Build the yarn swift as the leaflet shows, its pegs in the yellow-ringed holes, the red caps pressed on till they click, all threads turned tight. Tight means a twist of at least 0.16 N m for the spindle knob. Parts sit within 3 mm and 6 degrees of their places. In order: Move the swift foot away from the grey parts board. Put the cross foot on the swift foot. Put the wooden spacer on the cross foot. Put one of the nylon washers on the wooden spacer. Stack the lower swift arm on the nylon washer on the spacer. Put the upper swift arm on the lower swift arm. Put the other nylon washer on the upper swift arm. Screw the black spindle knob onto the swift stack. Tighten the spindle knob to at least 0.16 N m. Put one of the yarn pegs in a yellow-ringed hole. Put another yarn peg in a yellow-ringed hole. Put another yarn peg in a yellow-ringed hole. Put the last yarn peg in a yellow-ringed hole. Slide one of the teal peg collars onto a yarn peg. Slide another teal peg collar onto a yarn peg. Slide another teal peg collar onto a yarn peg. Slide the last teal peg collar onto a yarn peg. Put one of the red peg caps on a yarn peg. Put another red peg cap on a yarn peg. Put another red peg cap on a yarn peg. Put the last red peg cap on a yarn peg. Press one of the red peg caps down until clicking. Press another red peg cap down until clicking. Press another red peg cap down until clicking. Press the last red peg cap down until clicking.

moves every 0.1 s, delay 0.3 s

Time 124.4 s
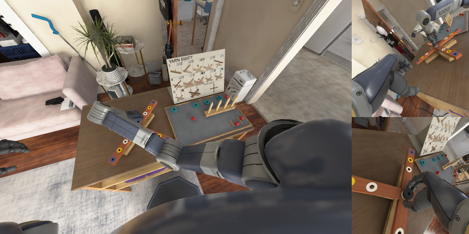C556 R445641333493599492561511579033t515521624i524570626m506569626r490542556l478542551e498612282 L362606278521591535452541422056t515489625i521418626m504418625r487417622l473416609e390595194 E481556

R501501500500445500500
R500500499500445500500r500499505l500500503
R500500499499445500500r500500502
R500501499499445501500r500500502l500500502
R500501499500445501500
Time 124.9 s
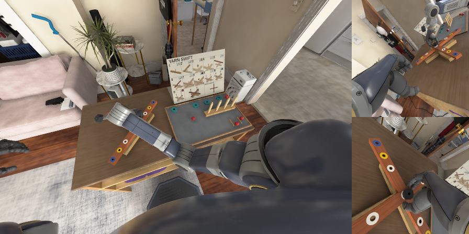C556 R444641334503599489478511597047t515516624i524578626m506578625r490541564l479540557e512622282 L362606278521591535452541422056t515489625i521418626m504418625r487417622l473416609e390595194 E481556

R501501499500444501500
R501500499500444500500
R501501499499445500500
R501501499499445500500
R501500499499445500500e482473528
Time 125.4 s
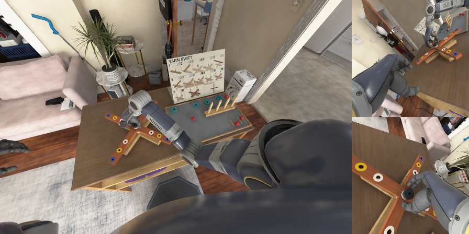C556 R444641333511599497405511529047t515516624i524578626m506578625r490540566l478539559e520624288 L361606278521591535452541422056t515489625i521418626m504418625r487417622l473416609e390595194 E481556

R502500499499445501500
R502500498499444501500
R502500499500445500500
R502500499500450500500t500505500i500494500m500495500
R502500499500461500500
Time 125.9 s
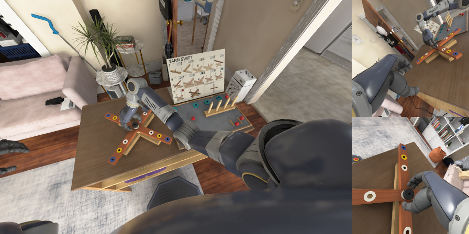C556 R444641333508599507428511432047t515516624i524578626m506578625r490540566l479539559e514612302 L361606278521591535452541422056t515489625i521418626m504418625r487417622l473416609e390595194 E481556

R502500499500475501500t500505500i500494500m500495500
R502500499500489501500t500504500i500494500m500495500
Rt500504500i500494500m500495500
Rt500504500i500494500m500495500
Rt500504500i500494500m500495500
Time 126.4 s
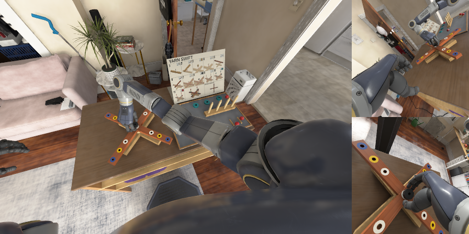C556 R444641333501599511490511401036t515521624i524571626m506572625r490540566l479539559e503595310 L362606278521591535452541422056t515489625i521418626m504418625r487417622l473416609e391595194 E481556

R501500499500505500500t500499500i500499500m500495500
R500501500500516500500t500506499i499496499m500498499r500500499
R500501500500530500500t501514497i499493498m500496498r500500497l500500498
R501501500500544500500t502520495i498490497m500494497l501500497
R500501500500552500500t502518495m500493497r500500497
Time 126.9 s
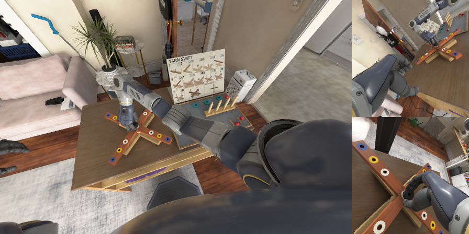C556 R444641333502599511485511402029t515522625i524566626m506566626r490540566l479539559e503595310 L362606278521591535452541422056t515489625i521418626m504418625r487417622l473416609e391595194 E481556

R500501501500555500500t503518495i498489497m499491497r500500497l501501498
R500501500501555500500r500500497l500500498
R500501501501555500500r500500497l500500498
R500501501500555500500
R501501501500556500500t502519495m500493497r500501497l500501498
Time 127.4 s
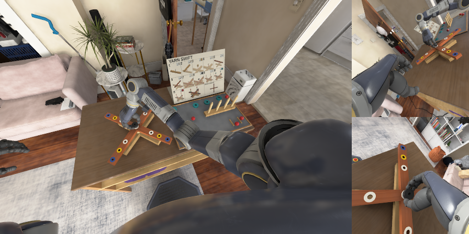C556 R444641333510599505414511450026t515525624i524565626m506566625r490540562l479540556e514612302 L361606278521591535452541422056t515489625i521418626m504418625r487417622l473416609e390595194 E481556

R501501500500556500500
R502501500500555500500
R502500501500555500500r499501498l500501498
R502501500500555499500
R502501500501555499500
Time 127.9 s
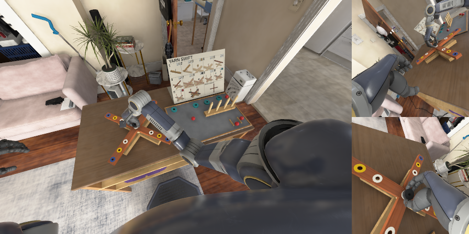C556 R444641333509599494414511550026t514525624i524565626m506566625r490541558l479541553e520624288 L361606278521591535452541422056t515489625i521418626m504418625r487417622l473416609e390595194 E481556

R503500500501556500500t504518495r500502499
R503500500500556500500
R502500500500555500500t504513497i498492497m500494498
R502500499500550500500t503513497
R502500499500539500500t503515496i499491497
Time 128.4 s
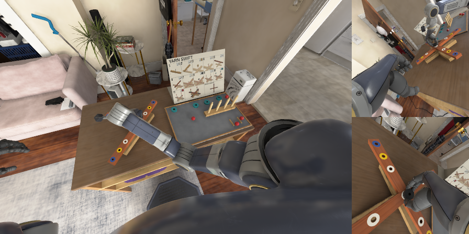C556 R444641334499599489500511599026t514525624i524565626m506566625r490543556l478542551e512622283 L362606278521591535452541422056t515489625i521418626m504418625r487417622l473416609e390595194 E481556

R502500499500526500500t501508498i499495499m500497499
R501500499500512500500t500501500i500499500m500499500
Rt500499500i500501500m500501500
Rt500498500i500502500m500503500
R501501500500494500500t500497500i500504500m500504500
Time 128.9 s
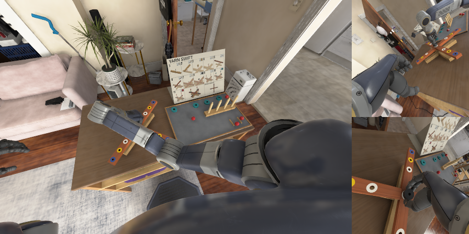C556 R445641333492599492566511574027t515524624i524566626m506567625r490543556l478542551e498612283 L362606278521591535452541422056t515489625i521418626m504418625r487417622l473416609e391595194 E481556

R501501500500483500500t500494500i500510500m500507500r500499502l500499501
R501501500500470500500t501494500i500510500m500508500r500498504l500499504
R501501500500456500500r500497505l500499503
R501500500500447500500i499502500r500499506l501499505
R500500499500444500500t500499500r500500504
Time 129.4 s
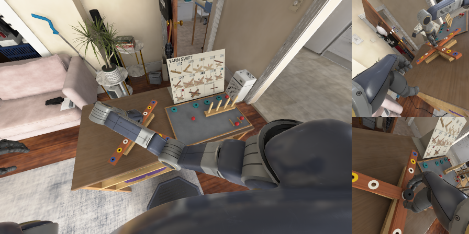C556 R444641334494599491552511585040t514519624i524574626m506573625r490543557l478541552e500613283 L362606278521591535452541422056t515489625i521418626m504418625r487417622l473416609e391595194 E481556

R500501499500444500500r500501503l501499504
R500501499500444501500r500500502
R500501498500444501500
R500501498500445500500r500499501l500500501
R500500499500445500500r500499501
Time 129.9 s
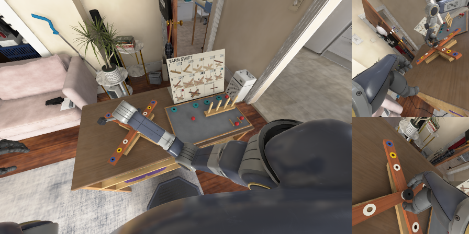C556 R444641334505599490457511589047t515516624i523578626m506578625r490541564l479539558e515623283 L361606278521591535452541422056t515489625i521418626m504418625r487417622l473416609e390595194 E481556

R501500499499444500500
R502501499499444500500
R501501499499444501500
R502500498499444500500e481471529
R502500498499444500500
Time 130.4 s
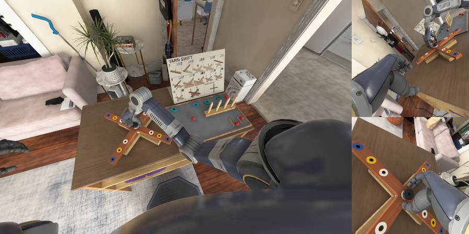C556 R444641333512599500401512506047t515516624i523578626m506578625r490540566l479539560e520622291 L361606278521591535452541422056t515489625i521418626m504418625r487417622l473416609e390595194 E481556

R502500498499444500500
R503500499499444500500
R502499499499449500500t500505500i500494500m500495500
R502499500500461501500
R502500500500475501500t500505500i500494500m500495500
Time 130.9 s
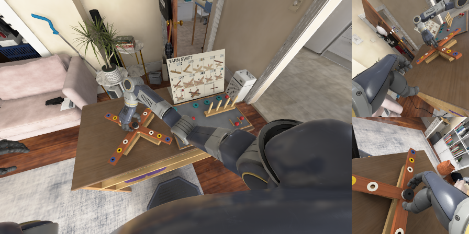C556 R444641333507599509447512416047t515516624i523578626m506578625r490540566l479539560e511607305 L361606278521591535452541422056t515489625i521418626m504418625r487417622l473416609e390595194 E481556

R502501499500488500500t500504500i500494500m500495500
Rt500504500i500494500m500495500
Rt500504500i500494500m500495500
Rt500504500i500498500m500495500
Rt500499500i500499499m500495500
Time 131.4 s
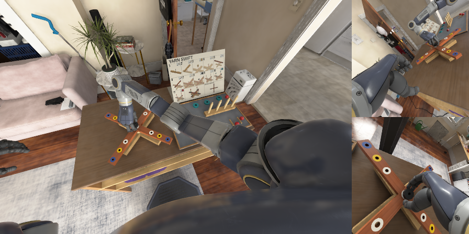C556 R444641333501599511496511401032t515522624i523569626m506570625r490540566l479539560e502593310 L362606278521591535452541422056t515489625i521418626m504418625r487417622l473416609e391595194 E481556

Rt500505499i500495499m500498499
R501501501t501512497i499491498m500496498r500500497l500500497
Rt501515497m500495498l501500497
Rt501513497m500494498r500500497
Rt500514496i499491497m500493497r500500497l501501497
Rt501515496i498489497m500492497
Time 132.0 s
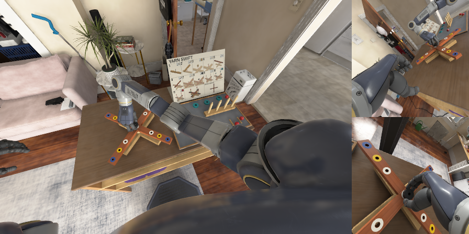C556 R444641333501599511496511401026t516525624i524566626m506567625r490540564l479539558e502592310 L362606278521591535452541422056t515489625i521418626m504418625r487417622l473416609e390595194 E481556

R501501500500502500500t501516496r500500497l500500498
R501500500500511500500r500500497l500500498
R500500500501523501500l500500498
R500501500501537501500
R500501500500549500500r500501498l500501498
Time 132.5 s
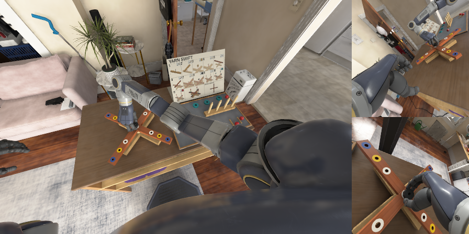C556 R444641333502599510493510401026t515526624i524566626m507567625r490540560l479540554e502592310 L362606278521591535452541422056t515489625i521418626m504418625r487417622l473416609e390595194 E481556

R501501500500555500500
R501501500501556500500
R501501501500556500500r499502499l500501499
R501501501500556500500
R501501500500556500500
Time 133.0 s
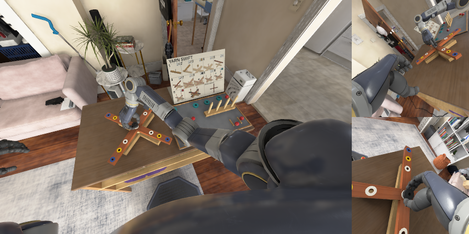C556 R444641333509599507422511438026t515526624i524566626m507567625r490541557l478541551e513610304 L362606278521591535452541422056t515489625i521418626m504418625r487417622l473416609e390595194 E481556

R502501500500556500500
R502501500500556500500
R502501500500556499500
R502501499500556499500
R502501499501556499500
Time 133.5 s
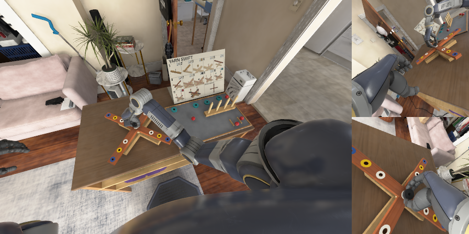C556 R444641334510599495408511538026t515526624i524566626m507567625r490542556l478542551e520623290 L362607278521591535452541422056t515489625i521418626m504418625r487417622l473416609e390595194 E481556

R502501499500556499500
R502501499500556500500t503516496m499492497r500501500
R502501499500556500500
R502500499500555499500
R502500499500545499500
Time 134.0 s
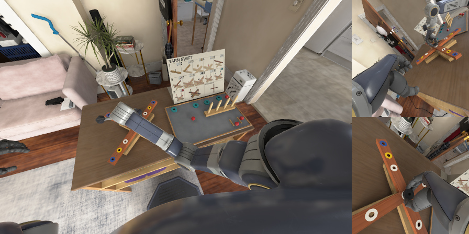C556 R444642334501599489488511599026t515526624i524566626m507567625r490542556l478542551e514623283 L362606278521591535452541422056t515489625i521418626m504418625r487417622l473416609e390595194 E481556

R502500499500533500500t502513497i499492498m500494498
R502500499500519500500t501505499i500497499m500498499
R501500499500507500500t500499500i500501500m500501500
Rt500498500i500502500m500502500
R501500499500498500500t500497500i499503500m500503500
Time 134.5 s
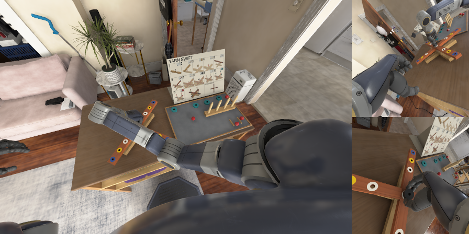C556 R445642334493599492565511576026t515525624i524566626m506567625r490543556l478542551e499612283 L362607278521591535452541422056t515489625i521418626m504418625r487417622l473416609e391595194 E481556

R501501499500488500500t500496500i499504500m500504500
R501501500500476500500t500492500i500511500m500508500r500500503l500499501
R501501500500461500500t500494500i500509500m500507500r500499504l501498505
R501501500500449500500r500496505l500499504
R501501499500444501500i500501499r500498505l501499506
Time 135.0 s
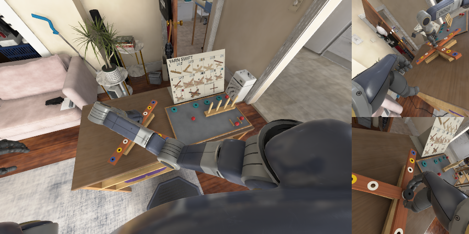C556 R444642334494599491557511581036t515521624i523571626m506572625r490543556l478542551e499612283 L362607278521591535452541422056t515489625i521418626m504418625r487417622l473416609e391595194 E481556

R500500499500443501500r500501504
R500500499500443500500r500501503l501499504
R500501499500443500500r500500502
R500501499500443500500l500500501
R501501499500443500500r500499501
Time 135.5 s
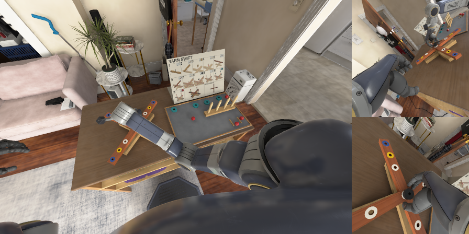C556 R444641334504599490464511593047t515516624i524578625m506577625r490541564l479539558e514623283 L362606278521591535452541422056t515489625i521418626m504418625r487417622l473416609e390595194 E481556

R501500499499443501500
R501500499499442501500
R501500499499442500500e485478529
R502501499499443500500
R502500499499443500500
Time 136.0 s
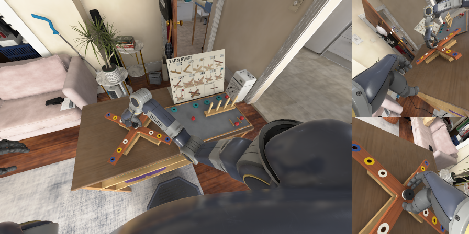C556 R444641333511599499401511512047t515516624i524578625m506577625r490540566l479539560e520623291 L361606278521591535452541422056t515489625i521418626m504418625r487417622l473416609e390595194 E481556

R502500499500443500500
R502500499500443501500
R502500499499444500500t500503500i500497500m500497500
R502499499499454500500t500505500i500495500m500495500
R502499499500466501500t500505500m500495500
